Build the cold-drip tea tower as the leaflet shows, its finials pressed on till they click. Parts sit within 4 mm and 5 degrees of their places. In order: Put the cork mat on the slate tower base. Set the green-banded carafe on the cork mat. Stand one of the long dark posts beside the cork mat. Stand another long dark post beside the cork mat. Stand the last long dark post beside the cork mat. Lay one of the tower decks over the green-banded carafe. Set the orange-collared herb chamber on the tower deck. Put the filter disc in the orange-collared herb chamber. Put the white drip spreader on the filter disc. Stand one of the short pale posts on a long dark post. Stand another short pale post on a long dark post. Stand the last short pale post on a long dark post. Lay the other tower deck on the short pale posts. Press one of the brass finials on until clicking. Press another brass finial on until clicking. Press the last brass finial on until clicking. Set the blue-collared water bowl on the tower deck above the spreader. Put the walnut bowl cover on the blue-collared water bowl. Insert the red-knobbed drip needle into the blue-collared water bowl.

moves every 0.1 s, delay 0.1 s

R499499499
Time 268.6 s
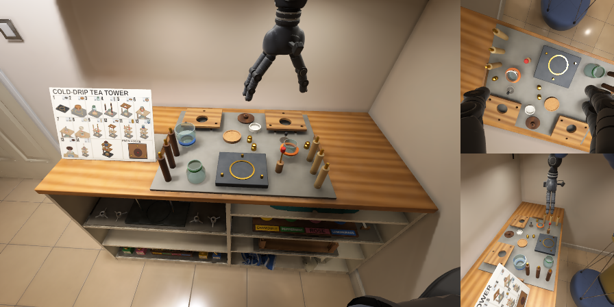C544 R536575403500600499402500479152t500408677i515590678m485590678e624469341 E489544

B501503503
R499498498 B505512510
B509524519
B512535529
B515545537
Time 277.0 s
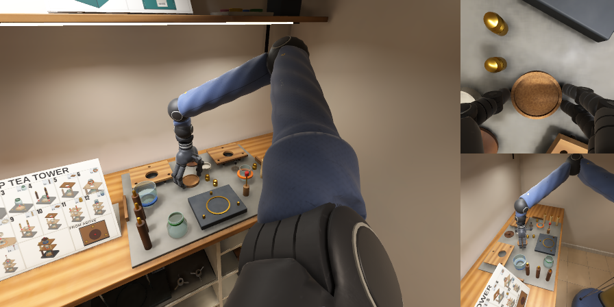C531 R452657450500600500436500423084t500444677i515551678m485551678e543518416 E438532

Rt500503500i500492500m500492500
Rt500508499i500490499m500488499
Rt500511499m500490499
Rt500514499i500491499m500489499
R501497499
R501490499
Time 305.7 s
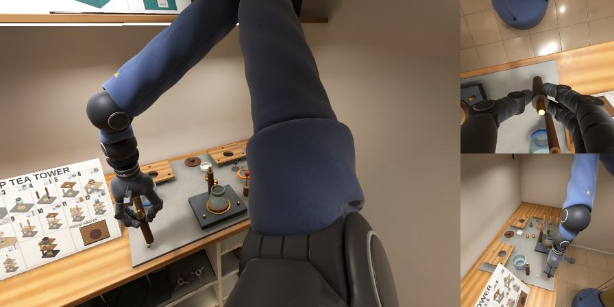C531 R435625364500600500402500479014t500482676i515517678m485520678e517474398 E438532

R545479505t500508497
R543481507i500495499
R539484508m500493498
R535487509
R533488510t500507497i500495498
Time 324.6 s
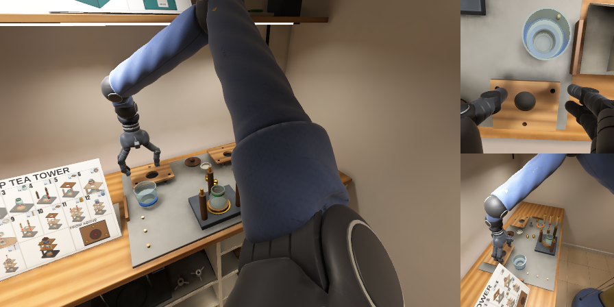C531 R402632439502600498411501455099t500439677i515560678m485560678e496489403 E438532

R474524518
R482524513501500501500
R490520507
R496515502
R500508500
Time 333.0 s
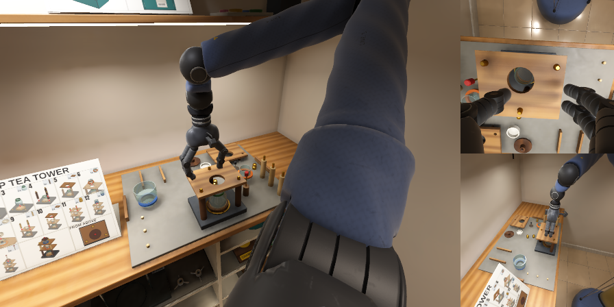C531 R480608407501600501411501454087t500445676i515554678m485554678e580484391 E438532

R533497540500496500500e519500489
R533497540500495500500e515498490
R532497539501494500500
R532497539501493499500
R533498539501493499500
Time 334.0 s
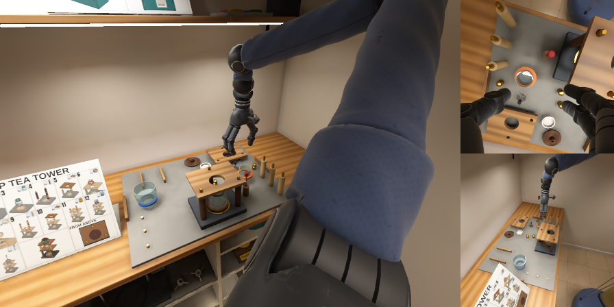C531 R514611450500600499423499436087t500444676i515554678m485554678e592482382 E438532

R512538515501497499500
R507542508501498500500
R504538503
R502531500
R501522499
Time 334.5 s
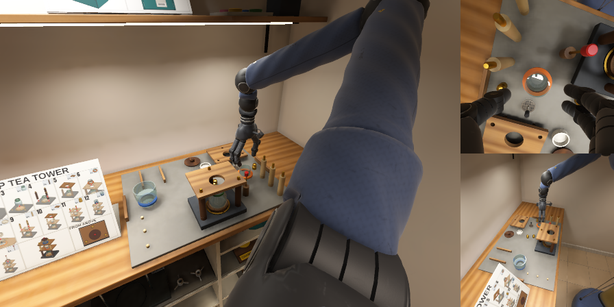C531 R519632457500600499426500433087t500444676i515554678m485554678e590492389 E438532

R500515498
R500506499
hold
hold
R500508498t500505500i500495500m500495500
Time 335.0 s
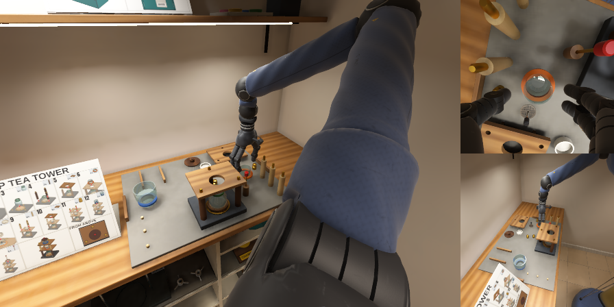C531 R519638457500600500426500433087t500444676i515554678m485554678e590496392 E438532

R500517498t500512500i500488500m500488500
R501519498t500512500i500488500m500488500
R501513499500500500500t500512500i500488500m500488500
R500506498t500512500i500488500m500488500
Rt500502500i500499500m500499500
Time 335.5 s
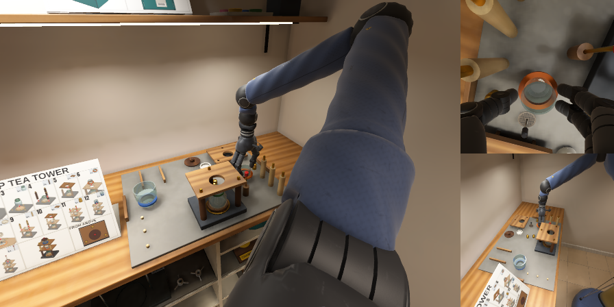C531 R519646456500600499426500433060t500458677i515541678m485541678e590500394 E438532

Rt500505499i500496500m500496500
Rt500502500i500499500m500499500
Rt500507499i500494499m500494499
Rt500511498i500492499m500492499
Rt500512497i500491498m500491498
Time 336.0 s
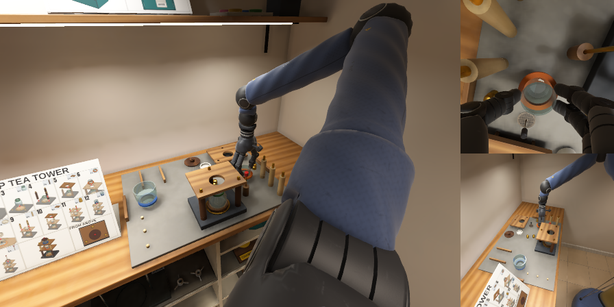C531 R519646456500600500426500433050t500464676i515536678m485536678e590501394 E438532

R500498499t500512497i500491498m500490498
R500497499
R500491499
R500482498
R500470497
R500460497
R499453495
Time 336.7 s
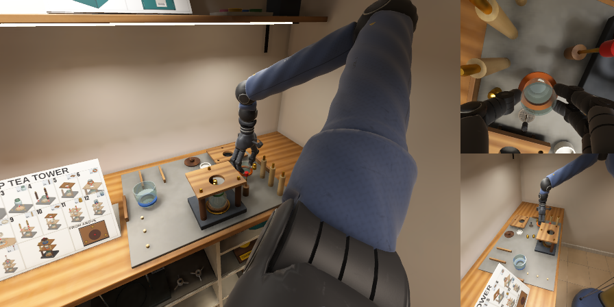C532 R519639456500600500426500433049t500464676i515536678m485536678e590497392 E438532

R496450492
R494450489
R492451486e496476486
R489454480
R485457474
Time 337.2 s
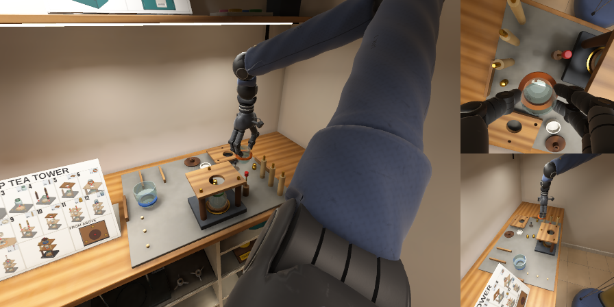C531 R516613452500600500426500433049t500464676i515536678m485536678e591482383 E438532

R482463469
R479470465
R477477461
R475484459
R474491457
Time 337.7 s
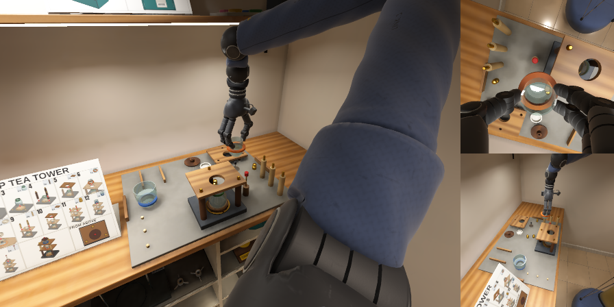C531 R506595435500600501426501433049t500464676i515536678m485536678e592473375 E438532

R474497456e494500504
R475503458499500500500
R477508462
R482514469
R487517478
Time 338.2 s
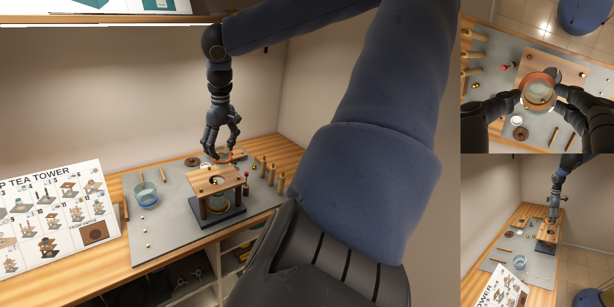C531 R493595414501600501426501433049t500464676i515536678m485536678e589472377 E438532

R493515488
R498512494
R500505497
hold
R500498498
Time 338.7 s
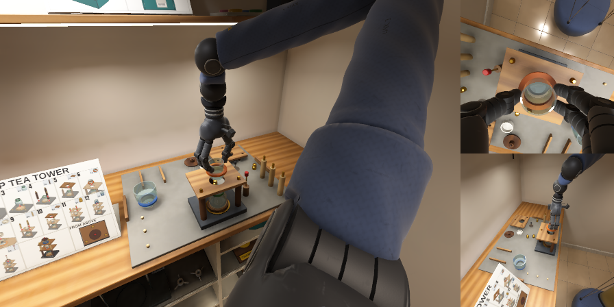C531 R489603407501600500426501433049t500464676i515536678m485536678e587477381 E438532

hold
hold
hold
hold
R501500499
R501502499
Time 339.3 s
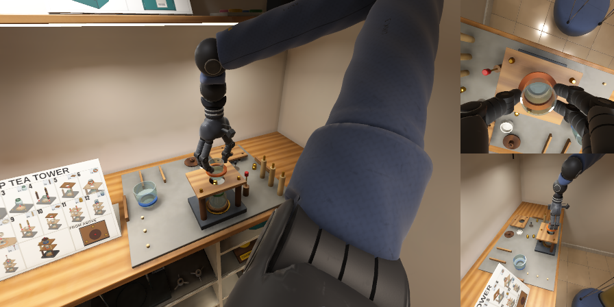C531 R489603407501600500426500433049t500464676i515536678m485536678e588477381 E438532

R500503498
R500504498
R500504498
R500504499
R500503499
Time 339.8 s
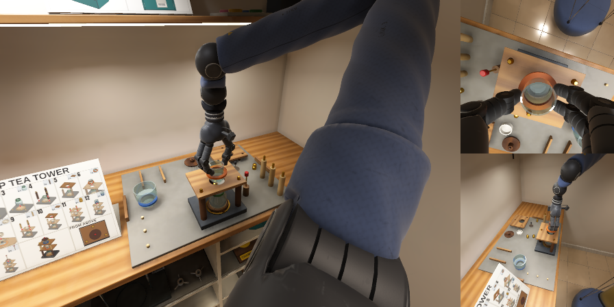C531 R489606407501600500426500433049t500464676i515536678m485536678e587478383 E438532

R500503498
R500504498
R500504498
R500504499
R501504499
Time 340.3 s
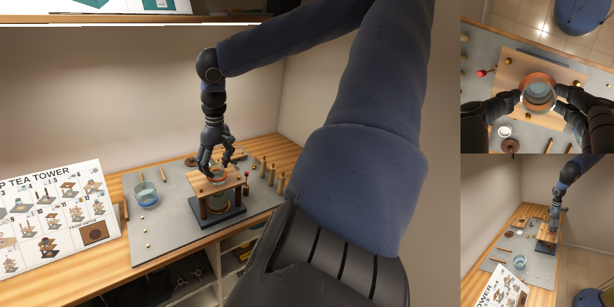C531 R489609407501600500426500433049t500464676i515536678m485536678e587480384 E438532

R501504498
R500503498
R500504498
R500504499
R501502499
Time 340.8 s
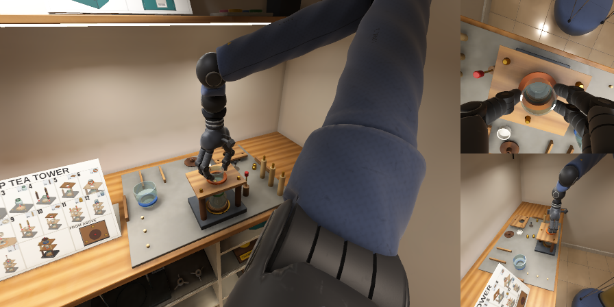C531 R489612407501600500426500433049t500464676i515536678m485536678e587482386 E438532

R501501498
R500501498500500501500
R500501499
R500500499500500500500
hold
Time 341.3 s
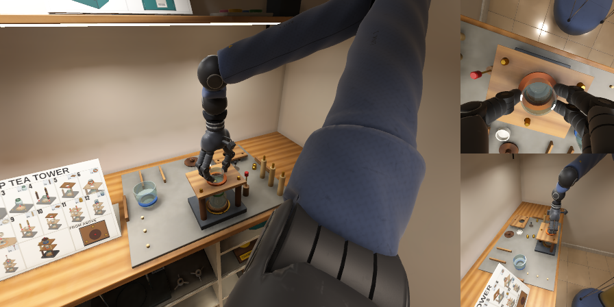C531 R489614407500600499426499433049t500464676i515536678m485536678e587483386 E438532

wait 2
Rt500506499i500496500m500495500
R501498499t500501500i500500501m500500501
Rt500498500i500501500m500501500
R501496498t500497500i500502500m500502500
R500487498t500496499i500504499m500504499
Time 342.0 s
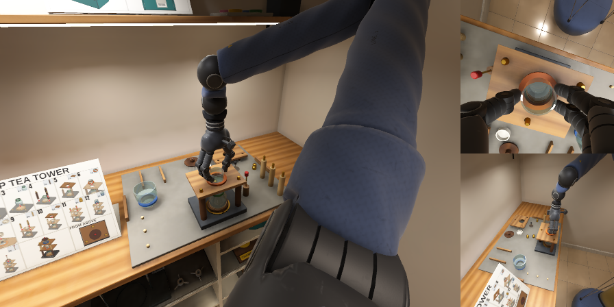C531 R489614408500600499426500433052t500463676i515537678m485537678e587483386 E438532

R500477499t500492500i500508500m500508500e501487490
R501471501t500490500i500509500m500509500
R502470505i500507500m500507500
R505477516
R508487529i500502500m500502500
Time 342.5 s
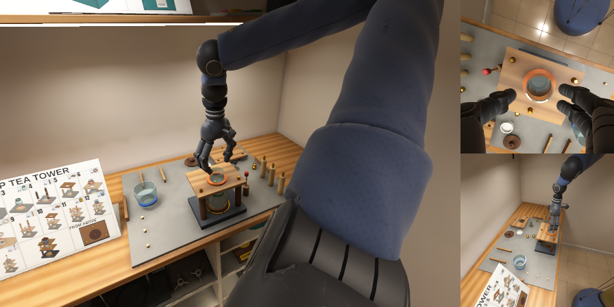C531 R489602409500600499426500433071t500452676i515546678m485546678e588476381 E438532

R511498540500501500500
R513507547
R513513549501502499500i500501500
R513516549501503499500e489511516
R513519548501504500500e489514517
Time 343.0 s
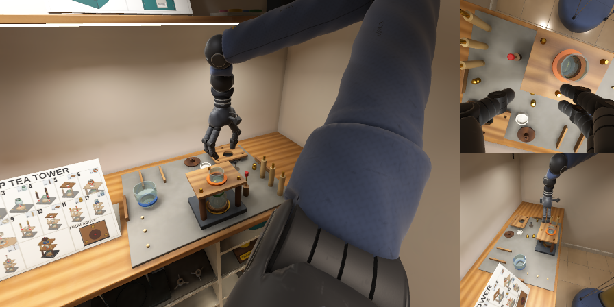C531 R495603431500600498425499434074t500451676i515547678m485548678e586478383 E438532

R513522547501504500500
R513525546502504500500
R513526545502504500500
R513528543502504499500
R511531541501503499500
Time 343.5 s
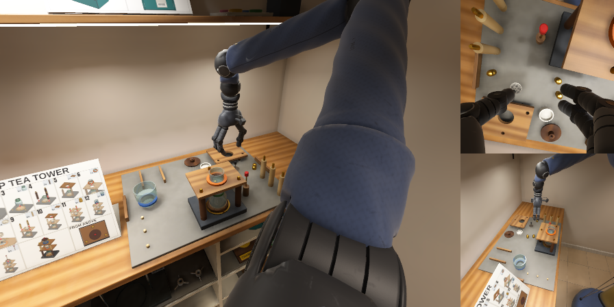C531 R502616457500600498420499440074t500451676i515548678m485548678e580487392 E438532

R510534538501502500500
R509535534
R507533524502501500500e489527517
R505530515
R502522507
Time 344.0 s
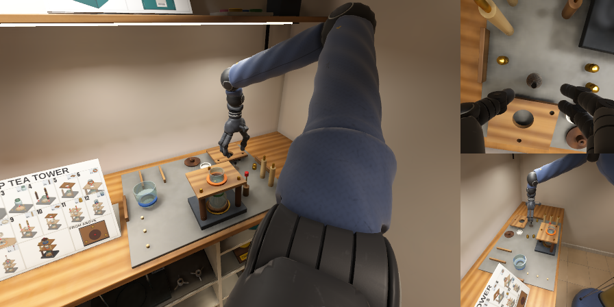C532 R507634477501600498418499443074t500451676i515548678m485548678e573501402 E438532

R501516501
R501507499
hold
R500498498
hold
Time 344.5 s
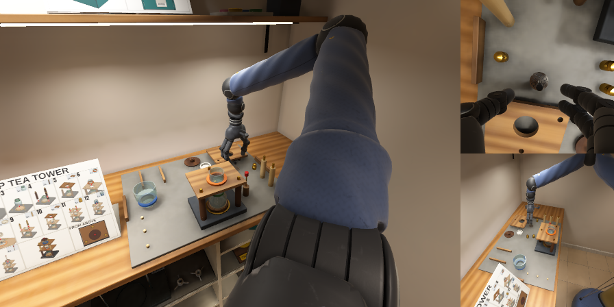C532 R507642479501600499418500443074t500451676i515548678m485548678e573506405 E438532

hold
hold
R500506499t500508500i500492500m500492500
R499513499t500512500i500488500m500488500
R500515498t500512500i500488500m500488500
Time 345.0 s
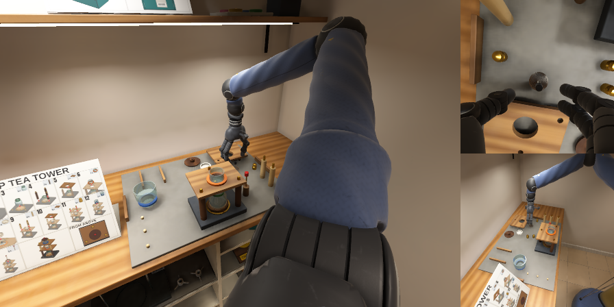C531 R507644480501600499418500443068t500454676i515545678m485544678e572507405 E438532

R500511498t500512500i500488500m500488500
R500504498t500512500i500488500m500488500
Rt500512500i500488500m500488500
Rt500501500i500499500m500499500
Rt500504499i500497499m500496499
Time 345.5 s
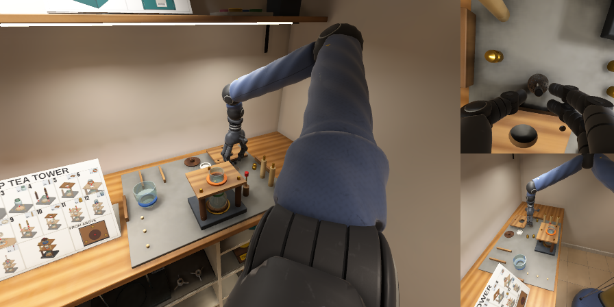C531 R507649479501600499418500443031t500473676i515527678m485526678e572510407 E438532

Rt500504500i500496500m500495500
Rt500504499i500497499m500496499
Rt500506498i500495499m500495499
Rt500501500i500497500m500498500
Ri500500501m500499500
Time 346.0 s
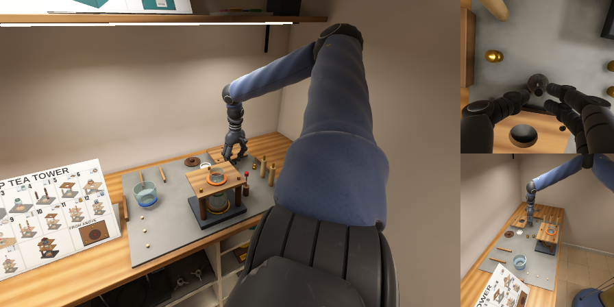C531 R507649479501600499418500443022t500478675i515523677m485522677e572510407 E438532

Ri500500501m500500501
Rt500502501i500497501m500496501
Rt500503501i500496501
Rt500504501i500495500m500495500
Rt500505500i500494499m500494499
Rt500505500i500494500m500494500
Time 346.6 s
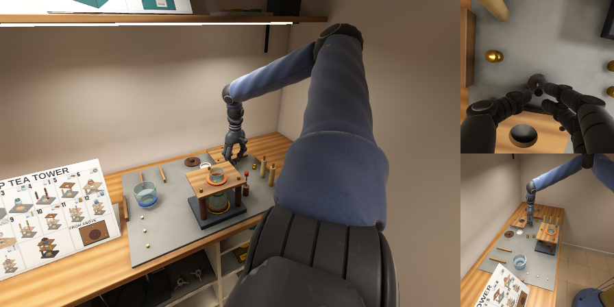C531 R507649479501600499418500443015t500480677i515519678m485517678e572510407 E438532

Rt500506500i500495500m500495500
Rt500505500i500495500m500495500
Rt500500499i500499500m500495500
Rt500502499i500498499m500498500
Rt500505498i500496498m500499499
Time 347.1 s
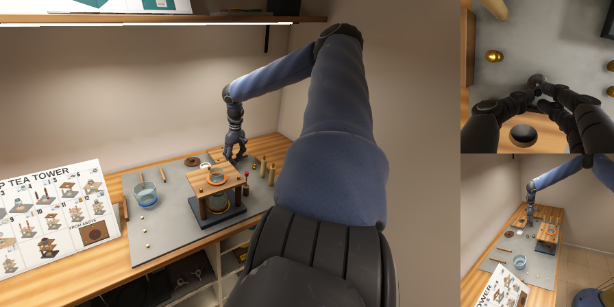C531 R507649479501600499418500443005t500484677i515515679m485510678e572510407 E438532

Rt500508498i500494498m500498498
hold
Rm500498499
Rt500505498i500493498
Ri500493497
hold
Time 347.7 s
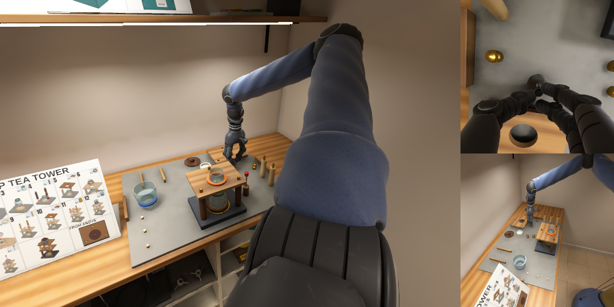C531 R507649479501600499418500443001t500487676i515515679m485507676e572510407 E438532

hold
R501490499
R500480498
R499466496
R499456492
R497450485e502472487
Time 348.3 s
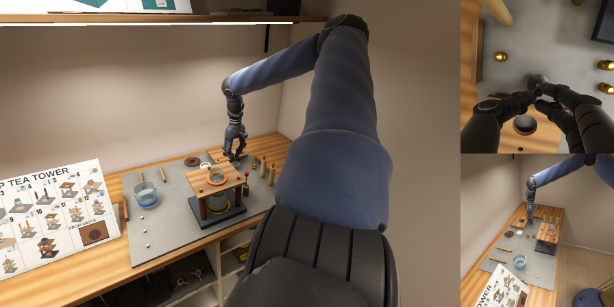C532 R507639478501600500418500443001t500487676i515515678m485507676e573506404 E438532

R495449480500500500500e503470485
R493451473
R492455468
R491460463
R489464459
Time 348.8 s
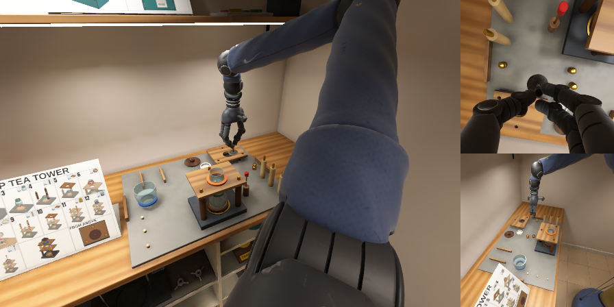C531 R503614466500600501418501443001t500487676i515515678m485507676e578489394 E438532

R488467455
R487471453
R487475451e508487486
R487478450e508488486
R486480449e508491488
